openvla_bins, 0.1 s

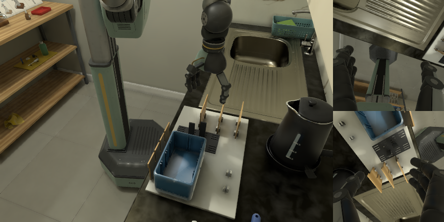R 129 -63 760, 1 75 66, -74 -44 51, 90, tips 0 -58 145, 23 50 146, 0 50 146, -23 50 146. L 252 -446 1043, 0 75 66, -7 66 -75, 126, tips 0 76 145, 23 -74 147, 0 -74 147, -23 -74 147. Base. Camera 693, -1 -75 -66

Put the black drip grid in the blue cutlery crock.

125 138 138 128 108 112 163 128 130 127 128 125 128 128 125 128 128 125 128 128 128 128 128 128 128 255 128 128 128 128 128 128 128 128 128 128 128 128 128 128 128
